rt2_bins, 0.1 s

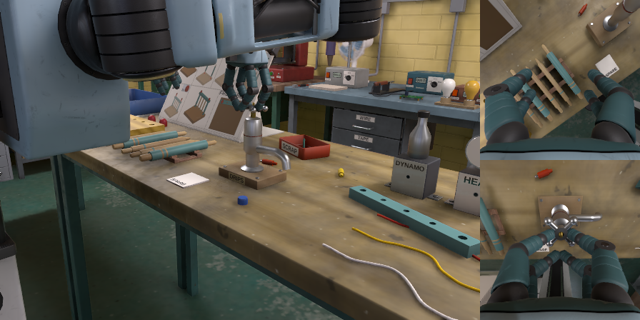R 427 -37 1028, 0 0 -100, -1 -100 0, 14, tips 19 -14 131, 19 17 132, -19 5 128, -19 -7 128. L 403 210 1049, 32 -25 -91, -62 -79 0, 81, tips 18 48 131, 19 -48 131, -19 -48 131, -19 48 131. Base. Camera -170 -652 1174, 65 69 -30, 73 -68 1

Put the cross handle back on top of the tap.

0 128 128 128 128 128 128 254 128 128 128 128 128 128 128 128 128 128 128 128 128 128 128 128 128 128 70 128 128 128 128 128 128 128 128 128 128 128 128 128 128 128
